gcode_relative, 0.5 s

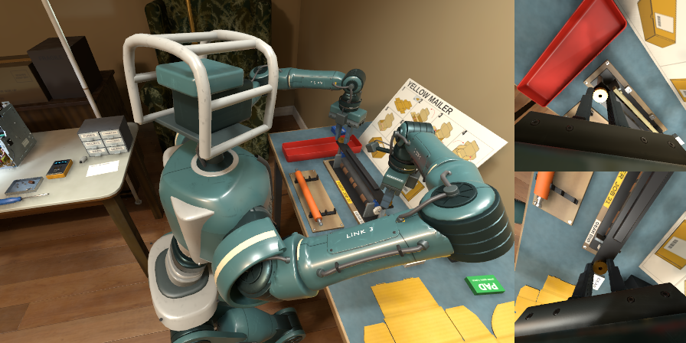R 459 -114 122, 0 0 -100, 86 51 0, 25. L 521 183 123, 1 0 -100, 38 -92 0, 25. Base. Camera -46 -460 679, 26 71 -66, 93 -37 -3

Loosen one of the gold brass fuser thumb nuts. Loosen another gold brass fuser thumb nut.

T1 G91 G1 X0.0 Y0.0 Z0.2 A-0.1 B0.0 C64.5 S20.0
T2 G91 G1 X-0.1 Y0.0 Z0.0 A-1.0 B0.2 C64.6 S19.7
